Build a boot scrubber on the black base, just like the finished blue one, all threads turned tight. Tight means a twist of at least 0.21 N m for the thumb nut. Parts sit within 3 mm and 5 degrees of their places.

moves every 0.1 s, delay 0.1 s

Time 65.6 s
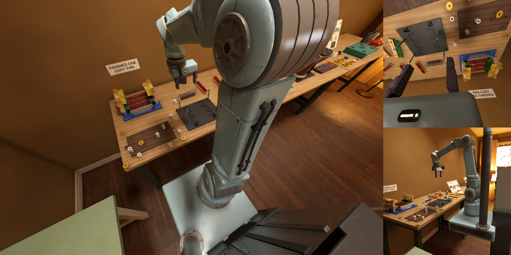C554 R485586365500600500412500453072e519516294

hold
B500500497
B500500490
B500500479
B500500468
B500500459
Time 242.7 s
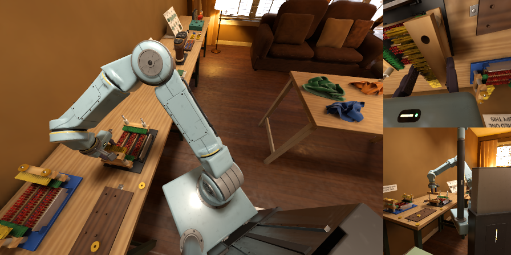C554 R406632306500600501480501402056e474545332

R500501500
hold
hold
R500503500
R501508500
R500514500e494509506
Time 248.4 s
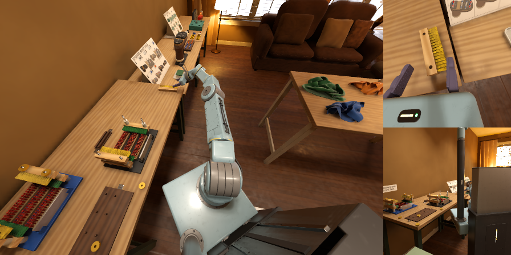C554 R468651474418552524528500596072e525612382

hold
R497504500
R494510501
R493515501
R493517502
R494518502
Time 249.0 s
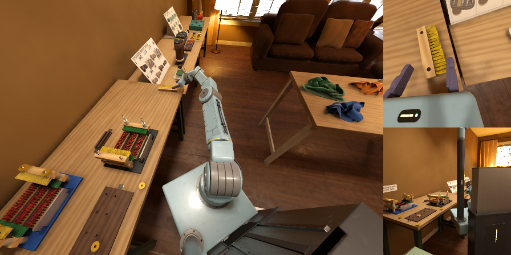C554 R466655474418552524528500596072e522616382

R495518500500499500500e477531497
R498516499e483525496
R498513498e504501499
R498506495e526476503
R500500494
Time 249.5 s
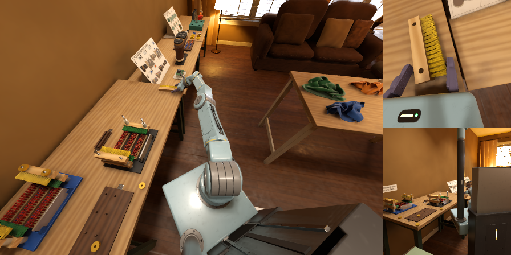C554 R464664474418552523527500596072e516626381

R499499495
hold
R500499500
R501499500500500500460
R500500500500500500460
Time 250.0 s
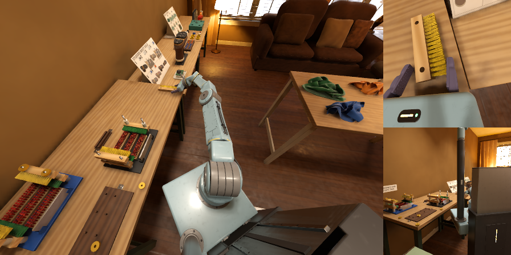C554 R464664472418552523527500596072e523619382

R500500500500500500460
R500501500500500500460
R500501500500500500490
R500501500500500500490
R500501500500500500490
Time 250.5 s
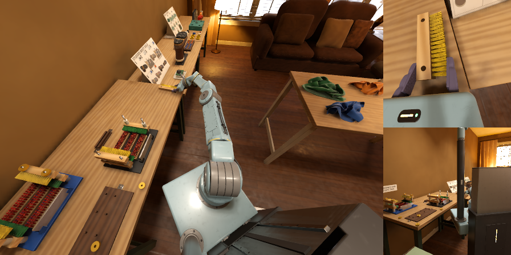C554 R464663472418552523527500596056e523619382

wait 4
R500494501
R499489499
R494486492
R490487484
R487490478500500500500
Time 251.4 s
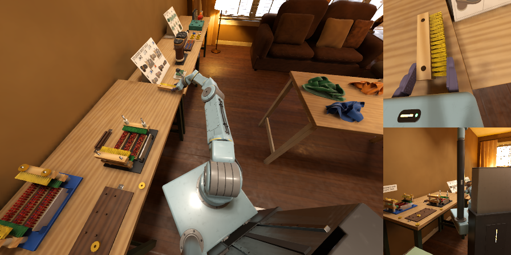C554 R462659470418552524528500596056e526614382

R482495471
R478499465
R474500460e518480494
R472501457
R471501455
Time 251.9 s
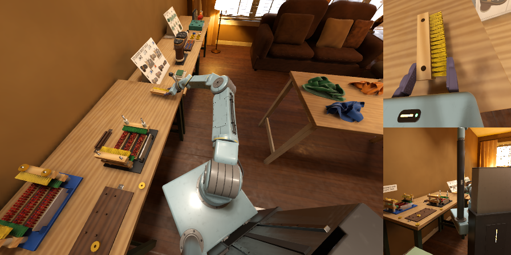C554 R450658452418552524528500596056e536599380

R470501454
R471501455
R471501455500500500500
R473501458
R475501462
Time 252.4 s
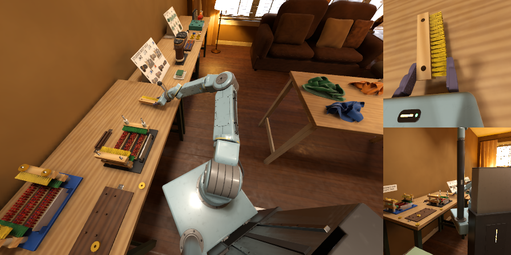C554 R434659427418552524528500596056e538593379

R482503472
R488505482
R494507491
R498508497
R500508499
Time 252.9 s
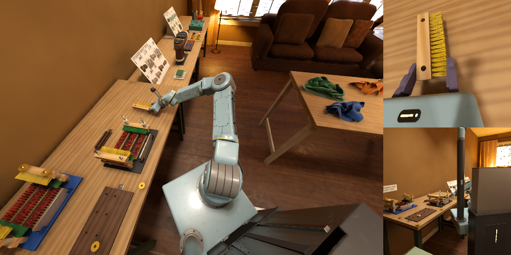C554 R427661415418552524528500596056e536595379

R500507500
R500504500
hold
hold
R500500501500501500510
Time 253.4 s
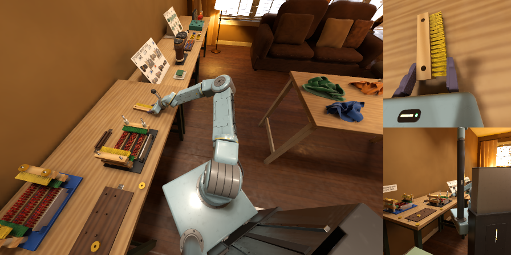C554 R427664415418552524528500596056e536598380

R500500501500501500509
hold
hold
hold
hold
hold
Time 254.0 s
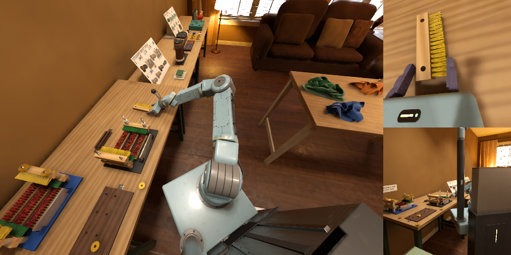C554 R427664416418552525529500596066e536598380

hold
hold
R500495501
R500489503499500499500
R497483503498499494500
R492478504497499489506
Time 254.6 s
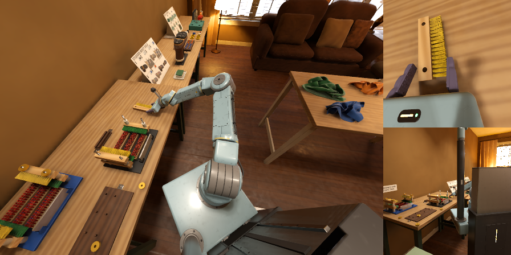C554 R427661416419554524529500596065e535595379

R489482503495500485500
R488491505495501482500e430448472
R487495506495501481500e430464471
R487497505494500480500e433480473
R486497505493500478500e438494476
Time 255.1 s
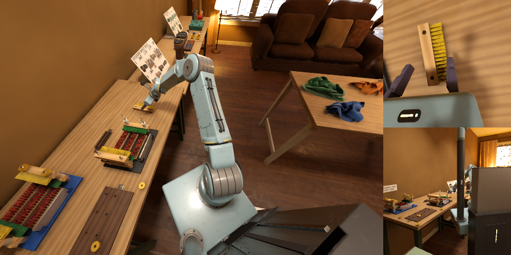C554 R421654419439577518528500596071e504567367

R486498506493500477500e442507479
R487499506494501477500e447518484
R488499504495501479500
R491499503496500484500
R494500502497500489500
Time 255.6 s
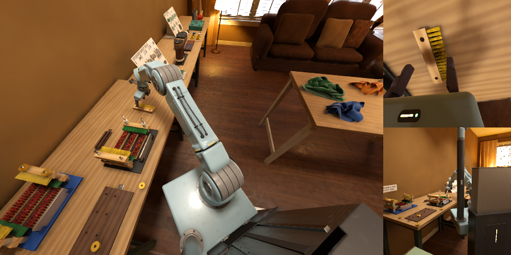C554 R413651422474596508529500596071e475572357

R497501501498500494500
hold
hold
hold
R503505500
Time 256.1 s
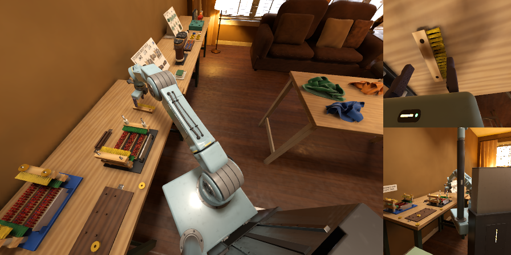C554 R412651422481598506529500596071e469578357

R506511499
R508519498
R509524497
R506524498
R502519499
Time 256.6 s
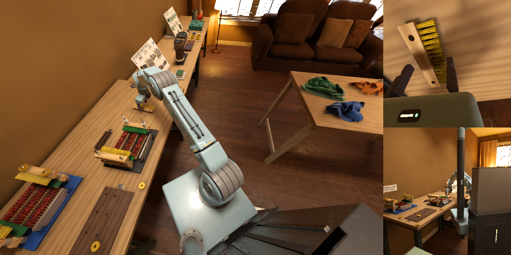C554 R416660421481598506529500596071e470578358

R499511496
R499504494
R499500495
hold
hold
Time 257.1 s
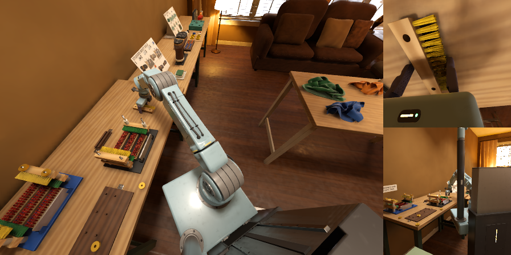C554 R415665419481598506529500596071e470579358

R500500500501500500460
R500500500501500500460
R500500500500500500460
R500500500499500500460
R500500500500500500490
R500500500500500500490
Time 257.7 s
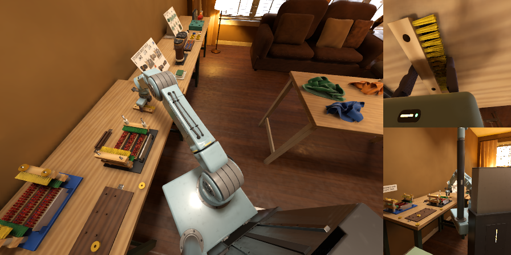C554 R415665419481598506529500596056e470579358

R500500500500500500490
hold
hold
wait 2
R500493500
R500486499500499500500
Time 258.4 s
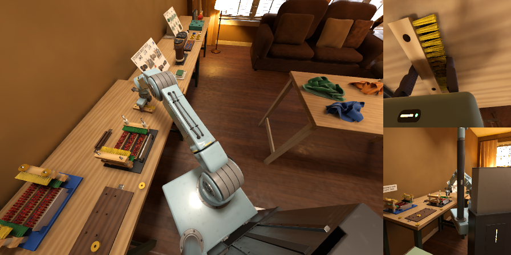C554 R415665419481598506529500596056e470579358

R501480495500491500500
R502480489500481499500
R503482485500473500500
R503487482499469500500
R503489482499468500500
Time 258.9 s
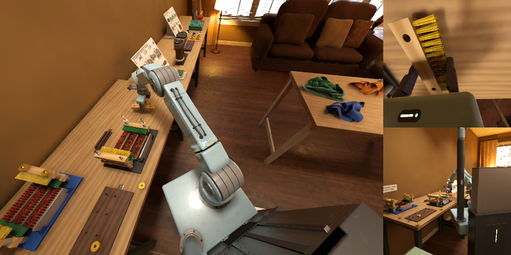C554 R416655415480598502503499600056e473572357

R503489480500467500500
R503488481500467500500
R504489481500467499500e510493502
R504489481500468499500e509493501
R504488481500467500500
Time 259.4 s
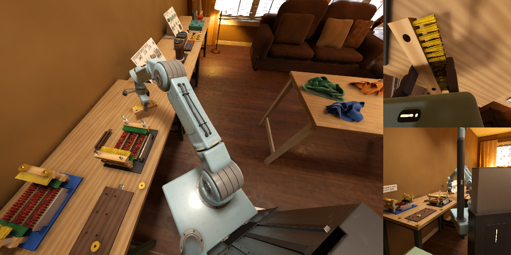C554 R418650406483598491449499586056e479567357

R504489482499467500500
R504490482499468499500
R504489482500467500500
R504488482500468500500
R505489483500468500500
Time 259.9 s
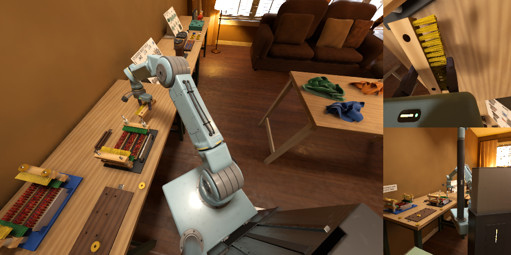C554 R420643394494598482405500533056e482562355

R504489483500467500500
R504488482500467499500
R504489482500468499500
R504488482500467500500
R505489483500467500500e504490494
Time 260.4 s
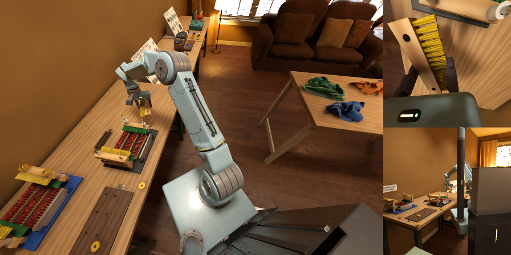C554 R423637384506598482404501471056e483557352

R505489484500468500500e505490494
R504488484500468500500e504489492
R503488483500467500500
R503489483500468499500
R504490484500470499500
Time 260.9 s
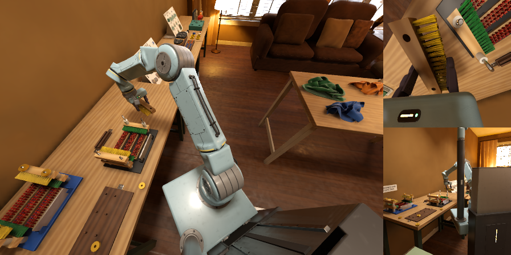C554 R425631376515598488435501424056e485551347

R503490486500473500500
R502493491500481500500
R501496494500488500500
R500498497
R500499499500499500500
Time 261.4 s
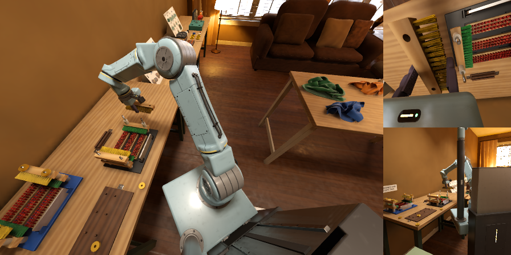C554 R426627369520598496478501403056e486546343

hold
hold
R497500496
R494500491
R489501484
